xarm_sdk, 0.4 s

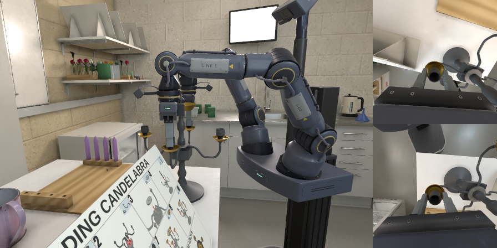R 460 -61 1150, -1 0 -100, 29 96 0, 39. L 595 188 1147, 0 0 -100, -27 -96 0, 39. Base. Camera 724 815 1330, -27 -94 -20, -96 28 -1
right.set_servo_cartesian([459.6, -61.2, 1149.6, -179.9, -0.3, 163.3])
right.set_gripper_position(301)
left.set_servo_cartesian([594.9, 187.5, 1146.9, -180.0, 0.0, -15.9])
left.set_gripper_position(299)
base.move(0.0, 0.0, 0.0)

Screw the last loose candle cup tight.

right.set_servo_cartesian([459.4, -61.1, 1150.2, -180.1, 0.1, 164.3])
right.set_gripper_position(155)
left.set_servo_cartesian([594.7, 188.0, 1147.3, -180.0, 0.1, -15.6])
left.set_gripper_position(152)
base.move(0.0, 0.1, 0.0)
